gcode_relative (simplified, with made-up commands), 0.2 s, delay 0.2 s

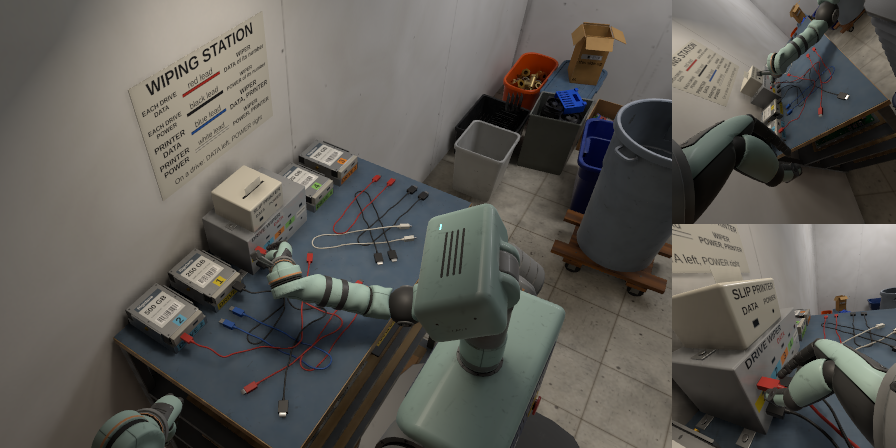R 623 -185 93, 83 -2 -56, -3 -100 0, 10, tips 14 23 105, 13 56 105, 5 36 61. L 418 309 232, 15 8 -99, -42 91 0, 7, tips 13 -25 105, 13 -54 105, 5 -37 62. Base. Camera -32 483 1132, 38 -58 -71, -84 -55 0

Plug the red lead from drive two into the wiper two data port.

T1 G91 G1 X-20.1 Y-8.0 Z20.7 A0.2 B5.0 C11.5 S7.9
T2 G91 G1 X-0.5 Y0.2 Z0.1 A0.0 B0.0 C0.0 S7.4
